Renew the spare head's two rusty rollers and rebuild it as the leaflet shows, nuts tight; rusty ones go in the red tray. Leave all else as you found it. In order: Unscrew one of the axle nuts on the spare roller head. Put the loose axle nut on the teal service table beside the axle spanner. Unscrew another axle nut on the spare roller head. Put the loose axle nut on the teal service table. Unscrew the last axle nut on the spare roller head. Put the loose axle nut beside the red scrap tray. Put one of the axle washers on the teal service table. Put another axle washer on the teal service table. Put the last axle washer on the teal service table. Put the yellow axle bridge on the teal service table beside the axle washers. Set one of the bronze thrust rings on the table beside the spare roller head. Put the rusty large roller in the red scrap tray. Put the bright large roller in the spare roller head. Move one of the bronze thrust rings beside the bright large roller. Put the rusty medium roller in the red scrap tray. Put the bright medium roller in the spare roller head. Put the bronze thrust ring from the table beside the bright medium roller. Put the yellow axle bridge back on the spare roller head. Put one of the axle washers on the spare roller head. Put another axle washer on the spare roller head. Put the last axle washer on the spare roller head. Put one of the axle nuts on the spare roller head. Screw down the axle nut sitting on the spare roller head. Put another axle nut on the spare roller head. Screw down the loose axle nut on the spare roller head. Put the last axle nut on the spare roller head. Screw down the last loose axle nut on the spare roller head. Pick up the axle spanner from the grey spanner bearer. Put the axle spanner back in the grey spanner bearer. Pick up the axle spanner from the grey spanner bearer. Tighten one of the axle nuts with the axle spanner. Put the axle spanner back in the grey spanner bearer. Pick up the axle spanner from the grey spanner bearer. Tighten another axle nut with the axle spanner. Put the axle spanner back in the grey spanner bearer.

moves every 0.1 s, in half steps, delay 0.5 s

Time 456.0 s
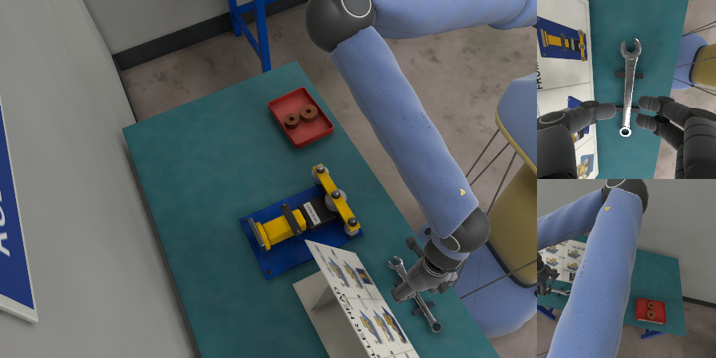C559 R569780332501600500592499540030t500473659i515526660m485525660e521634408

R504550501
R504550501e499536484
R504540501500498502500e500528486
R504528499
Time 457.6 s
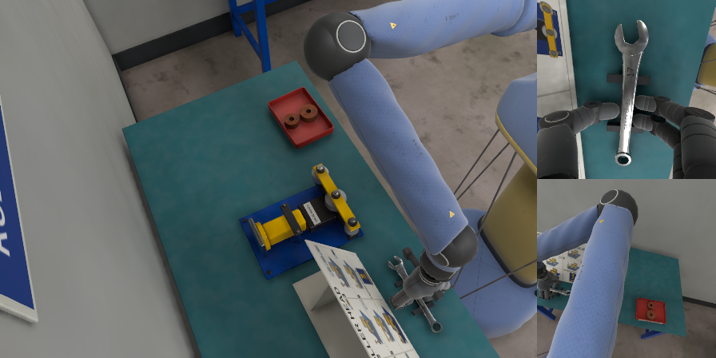C559 R569795332500600500591500540018t500479659i515520660m485519660e520644404

Rt500510494i500492496m500493496
Ri500491497m500492497
Rt500509496
Ri500491496
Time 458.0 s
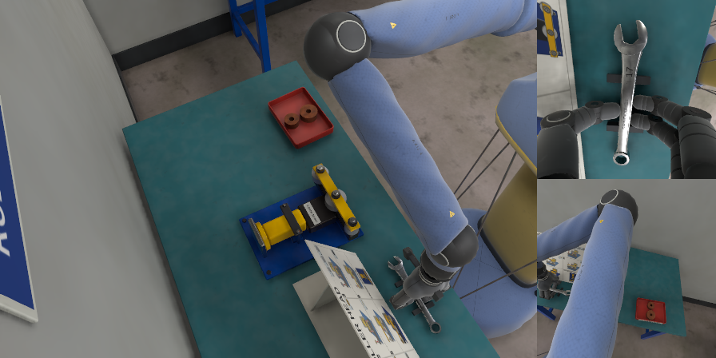C559 R569795332500600500591500540015t500479659i515518661m485516661e520644404

Rm500492496
hold
R502496498
R502488498
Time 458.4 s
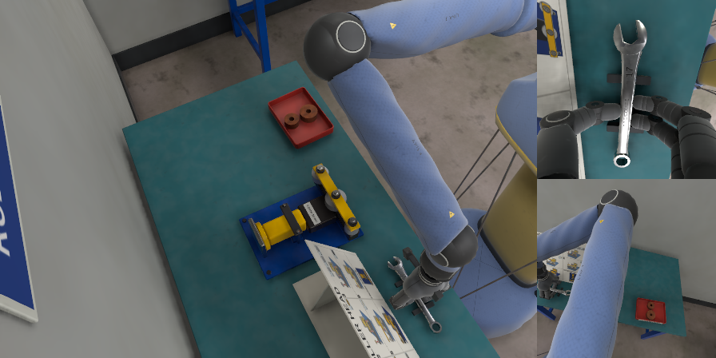C559 R569795332500600500591500540012t500481657i515516660m485516660e520644404

R502478498
R502470498
R502464500
R501456504
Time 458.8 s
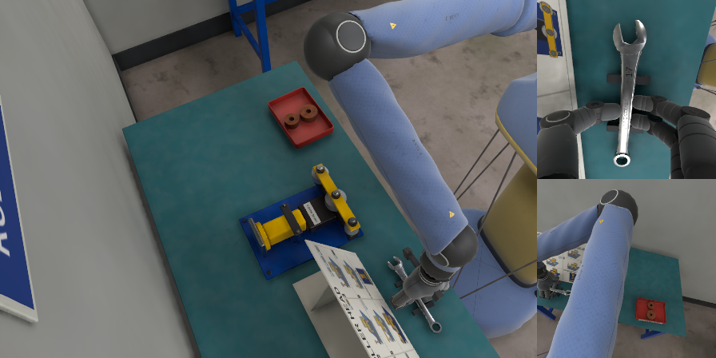C559 R569795332500600500591500540012t500481658i515516660m485516660e520644404

R501446508e503460519
R498426512e505444527
R495410517502498500500e505434540
R488408532502490500500e502432557
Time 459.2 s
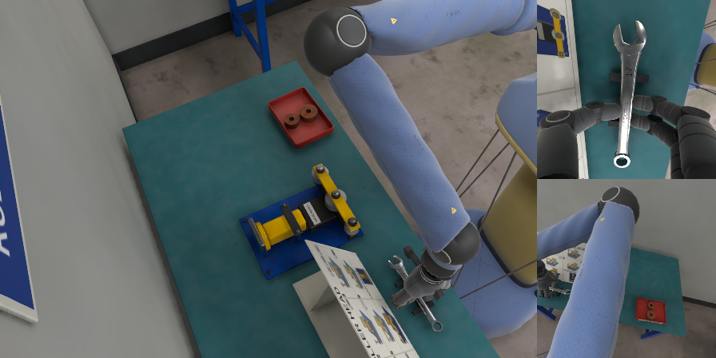C559 R569790332500600499591500540012t500481658i515516660m485515660e520640406

R484416546502480498500e500434571
R474438565502466498500e496444582
R469462582500452500500e492458592
R466482591500444500500e489472598
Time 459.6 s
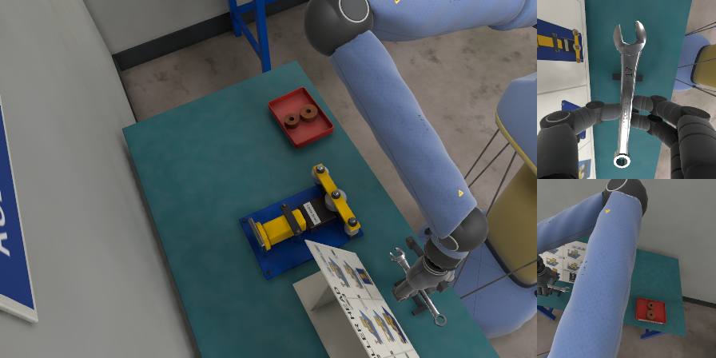C559 R568776334499600499591501541012t500481658i515516660m485515660e521628412

R465494593502442500500e490480594
R466496591502440500500e491486596
R468496592502440498500e493490598
R465496593502440500500e496492601
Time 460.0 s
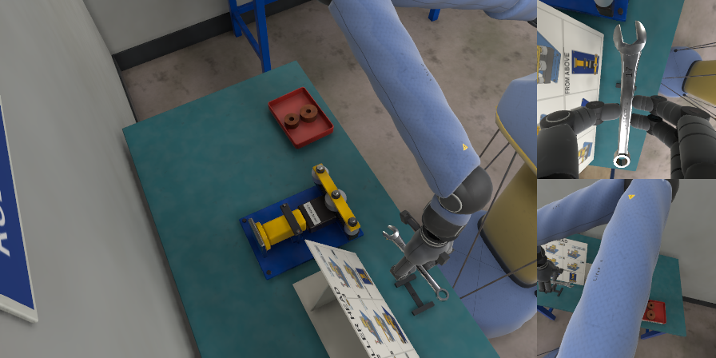C559 R563761347500600500581501558012t500481658i515516660m485515660e521615431

R465496593502440500500e500494604
R466498591502440500500e504496604
R466496591500440500500e512494606
R467496594502440500500
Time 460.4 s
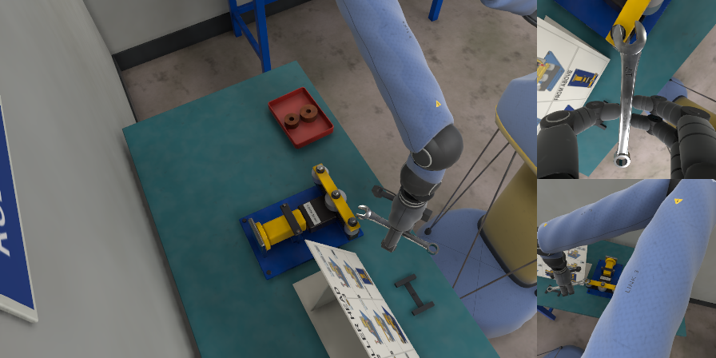C559 R555759368500600499547501588012t500481658i515516660m485515660e519611452

R465496593502440502500
R466498591500440500500e521506611
R466498591502440500500e526506608
R466496591502440502500e530510607
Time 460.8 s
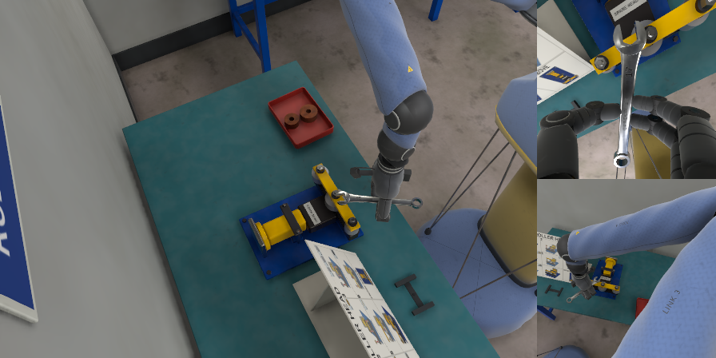C559 R546759389500600499502501600012t500481658i515516660m485515660e520609476

R466496591502440502500e534512606
R466496591502440500500t500508497i500491495e538512606
R466498591502442500500e541520603
R466502591502444502500e543522599
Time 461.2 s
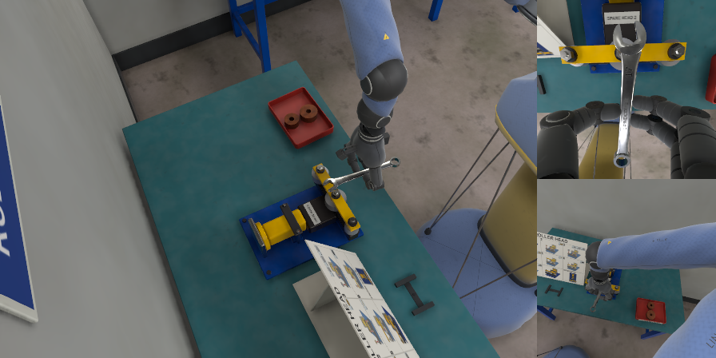C559 R538759410501600499457501590012t500481658i515516660m485515660e525610500

R466508587502448502500
R472526564503466505500e520556573
R479540537505486507500e497578552
R489530504e484570522
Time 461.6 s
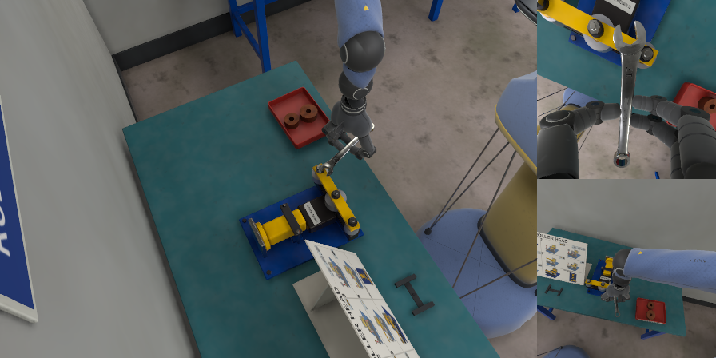C559 R530760431501600499421501562012t500481658i515516660m485515660e534613524

R495512481e480550500
R500500480
R504496490500500502500
hold
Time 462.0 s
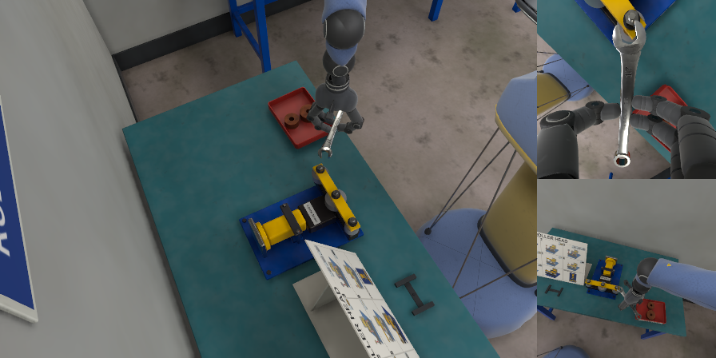C559 R523764449499600500406499534012t500481658i515516660m485515660e539624540

R502496500500500502500
hold
hold
R501494492e499510504
